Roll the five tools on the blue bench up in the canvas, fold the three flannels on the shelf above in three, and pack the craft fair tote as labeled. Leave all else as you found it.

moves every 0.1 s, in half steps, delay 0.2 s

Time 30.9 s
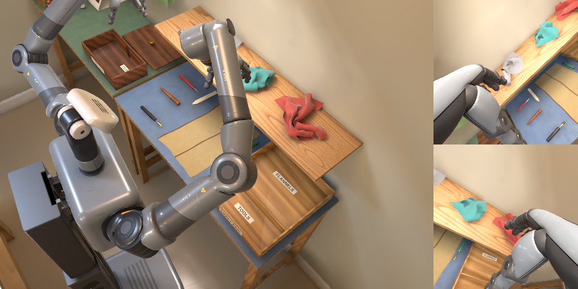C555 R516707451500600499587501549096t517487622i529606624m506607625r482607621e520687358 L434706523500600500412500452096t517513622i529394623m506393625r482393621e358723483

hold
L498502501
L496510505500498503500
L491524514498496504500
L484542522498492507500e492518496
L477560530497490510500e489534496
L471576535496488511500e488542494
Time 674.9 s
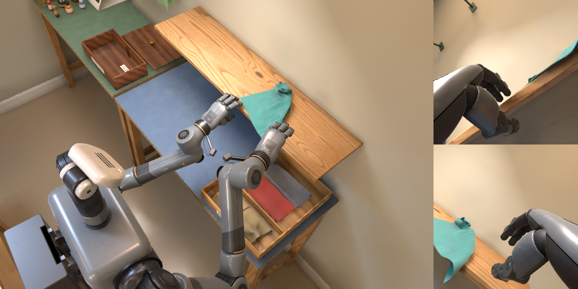C555 R560746426543570558541428556045t517516624i526578625m506578625r485578621e524791320 L530769476564544563469590469042t517482624i526424625m506424625r485424621e416810414

L513496508500506500500
L514498509500506500500
L517500510500506500500
L518502511500508500500
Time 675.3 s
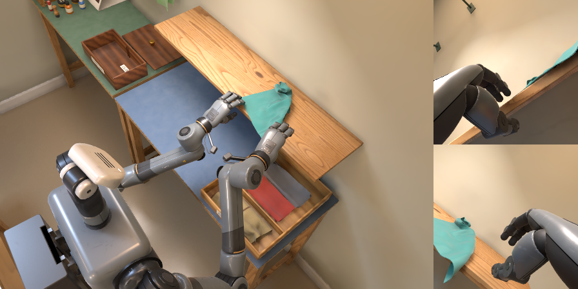C555 R560746426543570558541428556045t517516624i526578625m506578625r485578621e524791320 L532768477566544561468590470042t517482624i526424625m506424625r485424621e418809417

L517502510500508500500
L513502508500506500500
L509504506500504500500
L505506504
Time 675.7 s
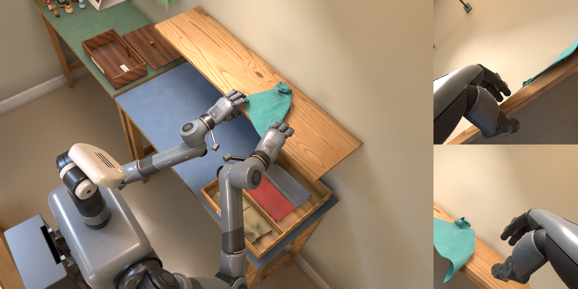C555 R560746426543570558541428556045t517516624i526578625m506578625r485578621e524791320 L536768479569544557466590472042t517482624i526424625m506424625r485424621e419808420

L501506502500502500500
L501506502
L501506502
hold
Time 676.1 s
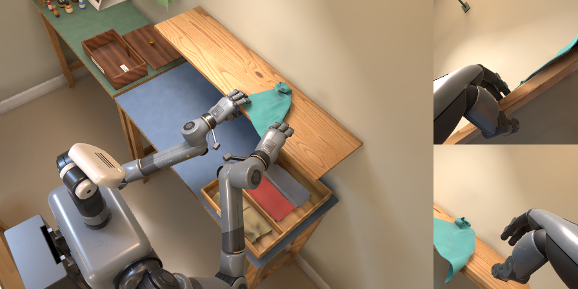C555 R560746426543570558541428556045t517516624i526578625m506578625r485578621e524791320 L538770480570544556466590472042t517482624i526424625m506424625r485424621e420808421

L500504500
L500504500500502500500
Li500501500
L501502502500500500500
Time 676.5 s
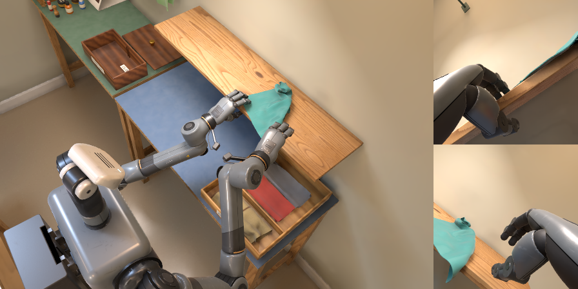C555 R560746426543570558541428556045t517516624i526578625m506578625r485578621e524791320 L538770480571544556466590473043t517482624i526423625m506423625r485424621e420808420

Li500502500m500502499
hold
Li500502500m500503499
L500502500
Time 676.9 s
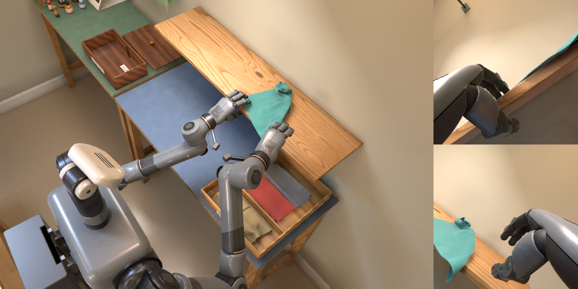C555 R560746426543570558541428556045t517516624i526578625m506578625r485578621e524791320 L538770481571543556466590473043t517482624i526423625m506423625r485424621e420808420

L499502498i500502500
L498504497
L495504496500498500500i500503500m500503500
L492504493500496500500
L488502491498494501500e492502493
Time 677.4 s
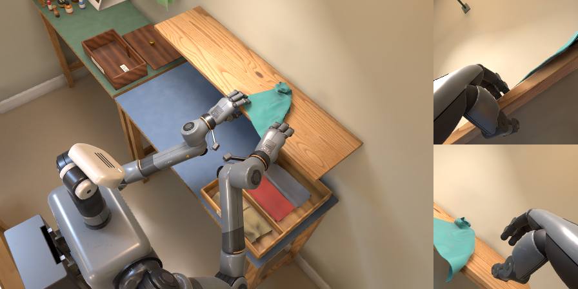C555 R560746426543570558541428556045t517516624i526578625m506578625r485578621e524791320 L537770480571543556466590473043t517482624i526423625m506423624r485424621e420808420

L488504491498494501500e490502493
L487504492500494500500e493506488
L486504491500492500500i500504500
L486504491498492501500
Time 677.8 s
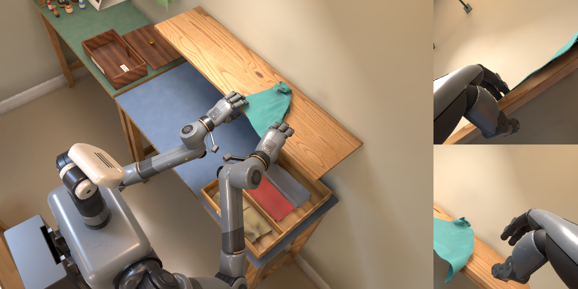C555 R560746426543570558541428556045t517516624i526578625m506578625r485578621e524791320 L535770478569543558467590472042t517482624i526423625m506423625r485424621e419809418

L487504492498494501500i500504499e490502493
L488504494500494500500m500504500e486500501
L488506494500494500500e486500505
L491506494m500504499e486500505
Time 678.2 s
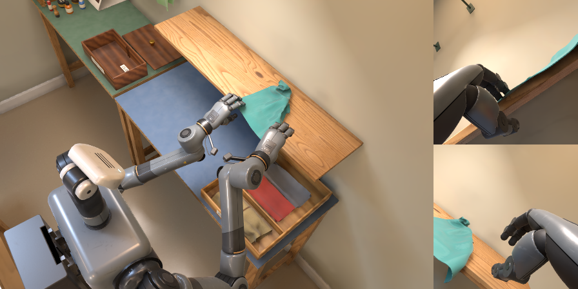C555 R560746426543570558541428556045t517516624i526578625m506578625r485578621e524791320 L532770477566544562468590470042t517482624i526424625m506423625r485424621e417810415

L495506496498498501500e491500504
L496506498498498501500
Li500504500
hold
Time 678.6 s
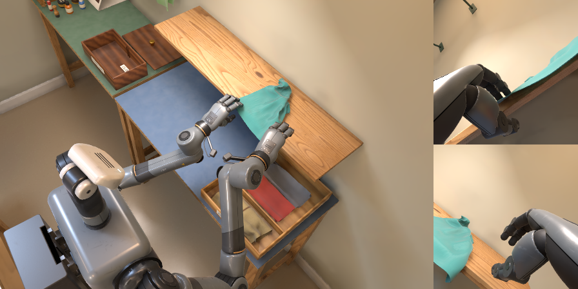C555 R560746426543570558541428556045t517516624i526578625m506578625r485578621e524791320 L530770476564543563469590469042t517482624i526424625m506423625r485424621e415810416

hold
Lm500505499
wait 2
L501504502t500497500i500502499m500502499r500503500
L501500502t500495500i500501500m500501500r500505500
L501496502
L501492502t500496500i500499500m500500501r500505500
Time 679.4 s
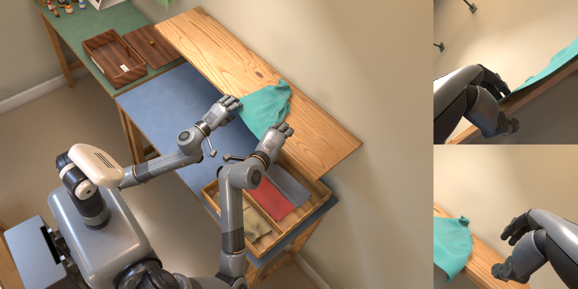C555 R560746426543570558541428556045t517516624i526578625m506578625r485578621e524791320 L530770476564543564469590469041t517481624i526424625m506424624r485426621e415810416

L500488500t500496500i500499500m500499500r500505500
L500486500r500505500
L500486500t500496500m500500499r500505500
L500488500t500496500r500505500
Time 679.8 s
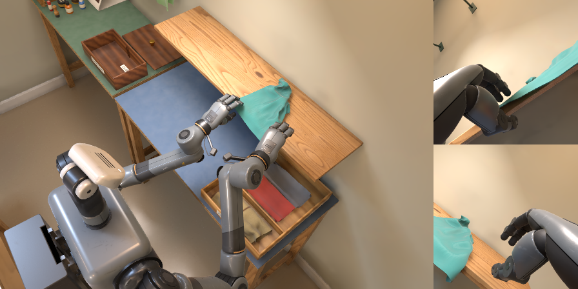C555 R560746427543570558541428556045t517516624i526578625m506578625r485578621e524791320 L530769476564544563469590469036t517476624i526423625m506423625r486432621e416810417

L500488500t500496500r500505500
L501488502t500497500r500505500
L501488502t500497500r500505500
L500490500t500497500r500505500
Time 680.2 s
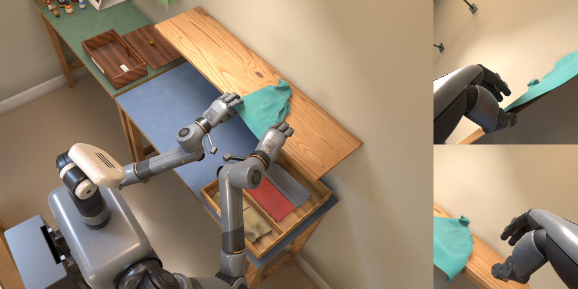C555 R560746426543570558541428556045t517516624i526578625m506578625r485578621e524791320 L530766476564544563469590469031t517472624i526423625m506424624r486438621e416809418

L500492500t500497500r500505500
Lt500496500r500505500
Lr500505500
Lt500496500r500505500
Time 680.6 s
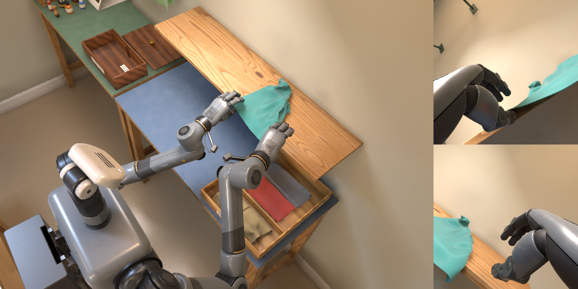C555 R560746426543570558541428556045t517516624i526578625m506578625r485578621e524791320 L531764476564544563469590469028t517468624i526423625m506424624r487444621e417809419

Lt500497500r500505500
Lt500496500r500505500
Lt500496500
Lt500496500
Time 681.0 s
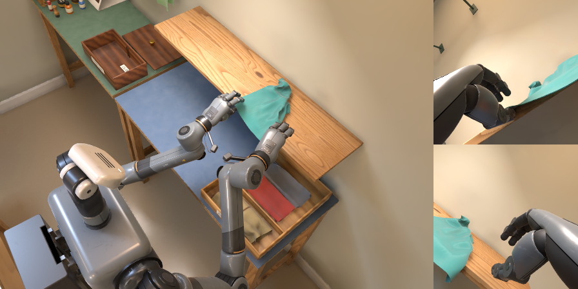C555 R560746426543570558541428556045t517516624i526578625m506578625r485578621e524791320 L531764476564544563469590469023t517464624i526423625m506424624r487451621e417809419

Lt500496500
Lt500496500
Lt500496500
Lt500496500
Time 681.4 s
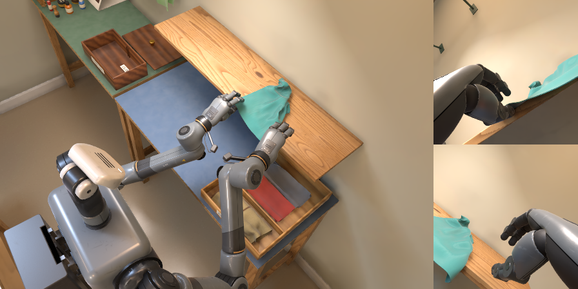C555 R560746426543570558541428556045t517516624i526578625m506578625r485578621e524791320 L531764476564544563469590469019t517460624i526423625m506424624r487452621e417809419

Li500501500r499493501
Lt501488495i499508499m500504500r498477500
Lt503477488i499515497m500508498
Lt504472484i499518496m500510498r499486499
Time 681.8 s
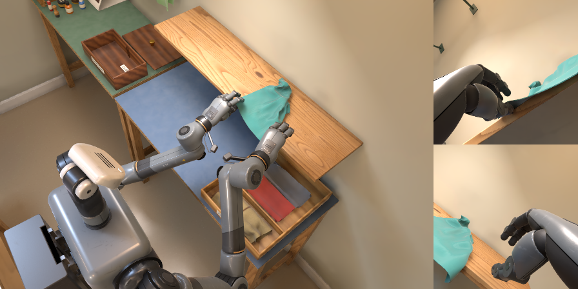C555 R560746426543570558541428556045t517516624i526578625m506578625r485578621e524791320 L531764476564544563469590469015t517455624i526424625m506424624r487449622e417809419

Lt503480489
Lt503484491
Li499513497m500505499r500501500
Lt504485491i499514496
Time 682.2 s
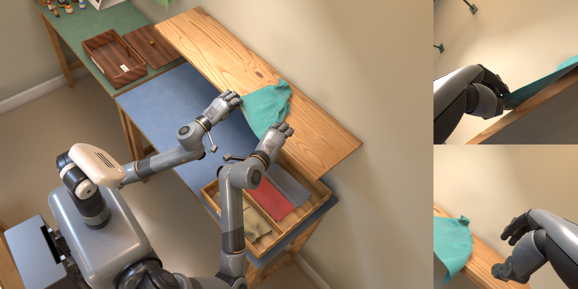C555 R560746426543570558541428556045t517516624i526578625m506578625r485578621e524791320 L531764476564544563469590469000t517441618i526431624m506430623r485431621e417809419

hold
Lt504484491
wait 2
R496506501502500499500 Li499515496m500506498r500501500
R488512501505502496500 L499498498500504503500t504484491
R480522503508506494500 L497498500496508505500
R472532506511510492500 L495498504495510506500
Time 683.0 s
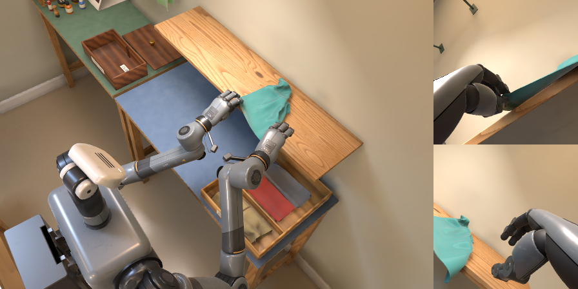C555 R560747427543569558541428556045t517516624i526578625m506578625r485578621e523793319 L531764476564544563469590469000t517441618i526430624m506430623r486432621e417808420

R467536510513510490500 L495498504495510506500
R467536510512508489500 L496496501496512505500t504484491
R471534512512508489500 L496498501495512506500
R476534518513508490500e470518493 L496498501495512506500
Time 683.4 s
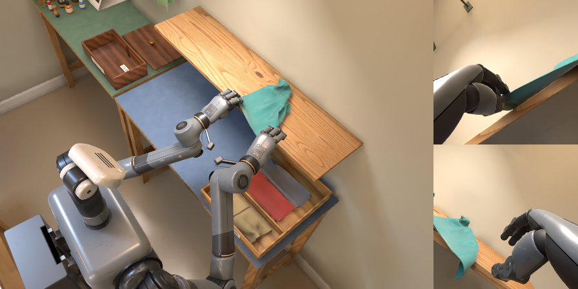C555 R555752428550562560540422548045t517516624i526578625m506578625r485578621e515798319 L530764476566548558463588469000t517440618i526430624m506430623r486433621e414807425

R479532526512508489500e489506496 L497498502495512506500m500507498r500501500
R483532533512506489500e500500500 L497498502495512506500i499517495
R485530536512506489500e508496507 L497500502495512506500
R488524537510506490500e517488510 L497500502496512508500
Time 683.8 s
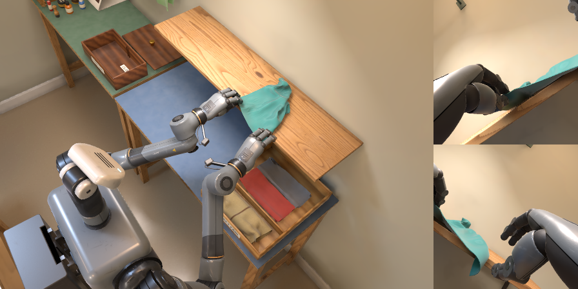C555 R550759431558553562536415538045t517516624i526578625m506578625r485578621e509803317 L530763476569553550457585469000t517439618i526430624m506430624r486433621e410803432

R493518533508504491500e524482512 L498498501495510506500
R502512529507502492500e520484513 L497498500496508505500
R511508524e510488517 L499498498498506504500
R517500522e507488520
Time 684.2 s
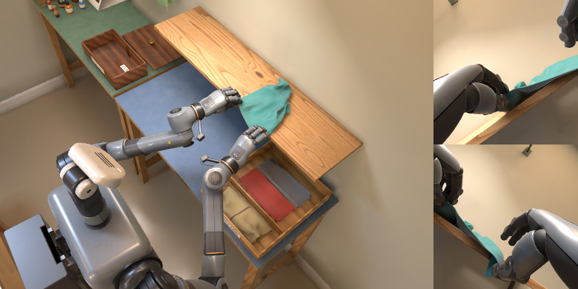C555 R547764439565543563531410530045t517516624i526578625m506578625r485578621e512801319 L529763477570558542450581470000t517439618i526430624m506430624r486434621e406798439

R517496522e513486518
R517496520e519482515
R512498513e514488509
R506498505e506494505
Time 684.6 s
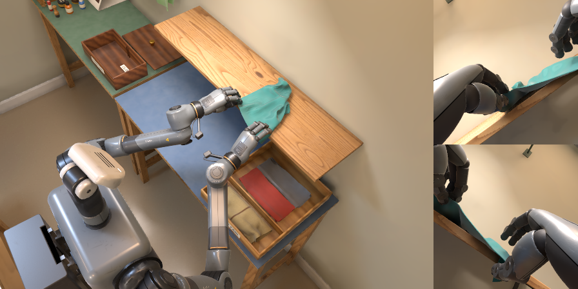C555 R551764445566541563529409529045t517516624i526578625m506578625r485578621e515797324 L529763476570560539448580471000t517439618i526430624m506430624r486434621e404796441

Re501498502
hold
L498500501
hold
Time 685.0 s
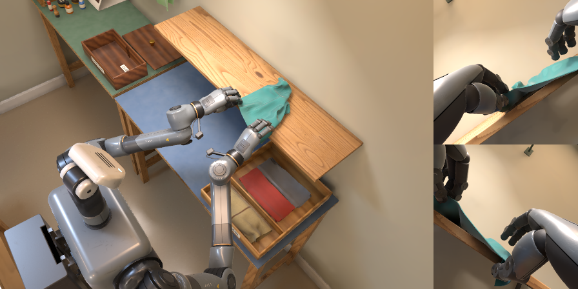C555 R552764447566541563529409529045t517516624i526578625m506578625r485578621e516796324 L529763476570560539448580471000t517439618i526430624m506430624r486434621e404796441

hold
hold
hold
R500496500
R502492499
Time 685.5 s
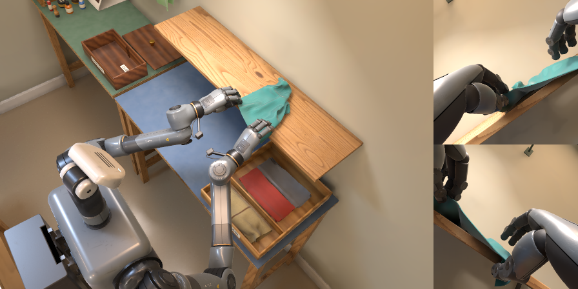C555 R552764446566541563529409529045t517516624i526578625m506578625r485578621e516796324 L529763477570560539448580471000t517439618i526430624m506430624r486434621e404796441

R504488499
R504488499
R504486499
R503486498
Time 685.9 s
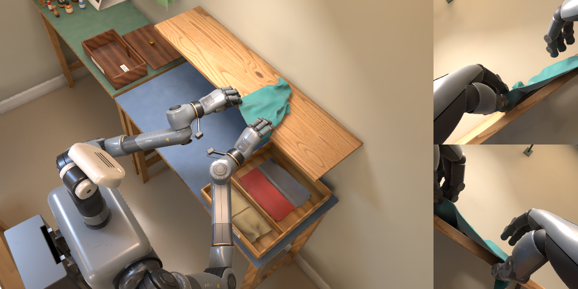C555 R553762446566541563529409529045t517516624i526578625m506578625r485578621e517795325 L529763477570560539448580471000t517439618i526430624m506430624r486434621e404796441

R505486496
R506488495
R508492491
R510494487
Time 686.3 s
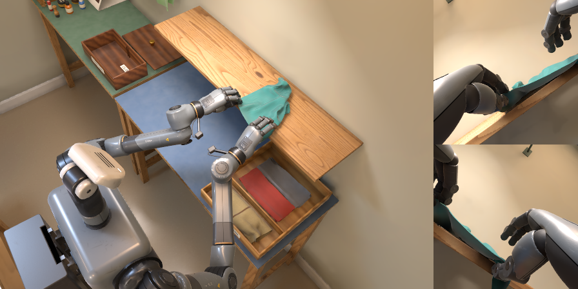C555 R554759446565541563529409529045t517516624i526578625m506578625r485578621e517795325 L529763477570560539448580471000t517439618i526430624m506430624r486434621e404796441

R512496486
R510496487
R508496487
R508496487
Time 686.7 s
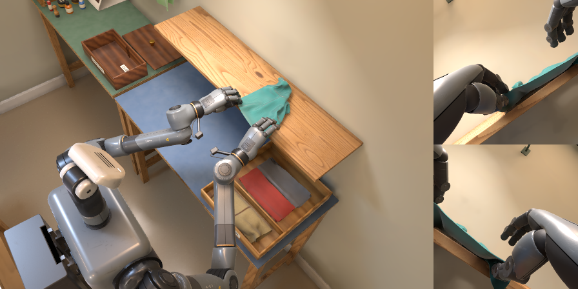C555 R556758443566541563529409529045t517516624i526578625m506578625r485578621e518795324 L529763476570560539448580471000t517439618i526430624m506430624r486434621e404796441

R509498488
R508498491
R505498494
hold
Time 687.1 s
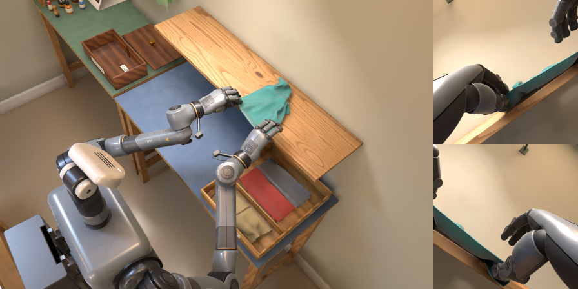C555 R558758441566541563529409529045t517516624i526578625m506578625r485578621e518795321 L529763476570560539448580471000t517439618i526430624m506430624r486434621e404796441

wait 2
R500500497t500506500i499494500m500494500r500495500
R499502496t500512500i499488500m500488500r501489500
R500502493t499512500i499487500m500488500r501488500e505500494
R500504493t499509500i499493500m500494500r501490500e504500492
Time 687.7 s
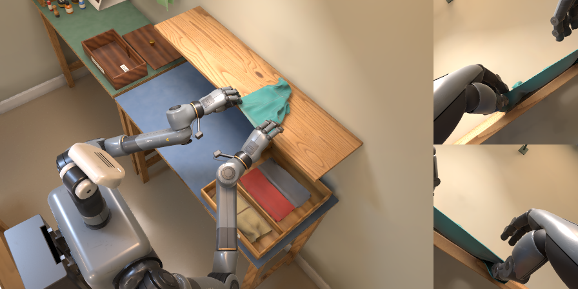C555 R558758440566541563529409529043t517517624i526577625m506577625r485577621e519795321 L529763477570560539448580471000t517439618i526430624m506430624r486434621e404796441

R498504491t500503500i500495500m500495500r500495500e501502492
R498504491t500502500r500497500e498502491
R498504491t501504499i499494499m500497499r501494500e498504491
R498504491t500501500i500499500m500499500r500499500e498504491
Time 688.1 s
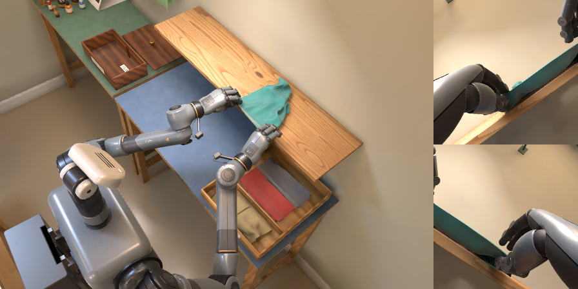C555 R558758439566541563529409529020t517529624i525565625m506566625r486564621e519796319 L529763476570560539448580471000t517439618i526430624m506430624r486434621e404796441

R498504491i500501500r500501500e498504491
R498504491i500502500e498502491
R498504491
R500504493
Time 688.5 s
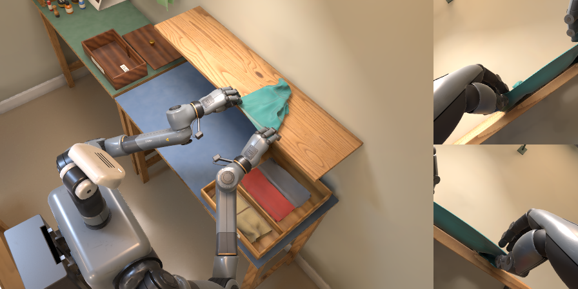C555 R558759437566541563529409529015t517531623i525562625m506563625r486562621e519796317 L529763476570560539448580471000t517439618i526430624m506430624r486434621e404796441

R499502496
hold
hold
hold
